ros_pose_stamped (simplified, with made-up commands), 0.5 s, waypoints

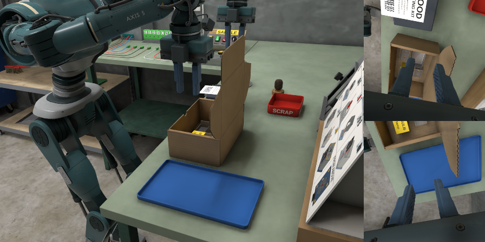R 567 -237 251, -1 1 -100, 100 -1 -1, 30. L 569 121 257, -1 -16 -99, 100 1 -1, 30. Base. Camera 876 -905 549, -39 79 -46, 91 42 -5
right_pose: {position: {x: 0.5673, y: -0.2369, z: 0.2509}, orientation: {x: -0.711, y: -0.703, z: 0.001, w: 0.004}}
right_gripper: {position: 0.0303}
left_pose: {position: {x: 0.5688, y: 0.1206, z: 0.2571}, orientation: {x: 0.702, y: 0.707, z: -0.062, w: 0.055}}
left_gripper: {position: 0.0298}
base: {forward: 0.0000, left: 0.0000, turn_left: 0.000}

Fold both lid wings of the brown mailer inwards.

right_pose: {position: {x: 0.6213, y: -0.2258, z: 0.2455}, orientation: {x: -0.710, y: -0.704, z: 0.001, w: -0.001}}
left_pose: {position: {x: 0.6250, y: 0.1082, z: 0.2506}, orientation: {x: 0.702, y: 0.707, z: -0.060, w: 0.060}}
